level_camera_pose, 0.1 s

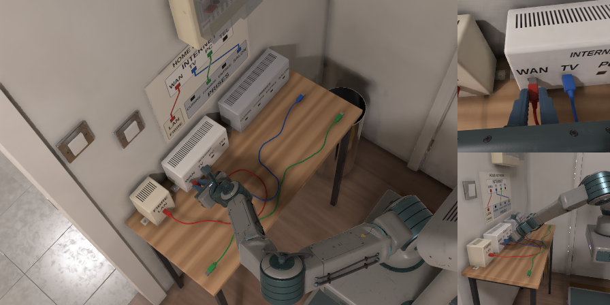R -242 1512 718, -59 64 49, 64 0 77, 14. Base. Camera 1574, -9 87 48, 100 10 0
R439878430441564549564500577014 B500500500

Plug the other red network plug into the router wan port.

R439878430441564549564500577000
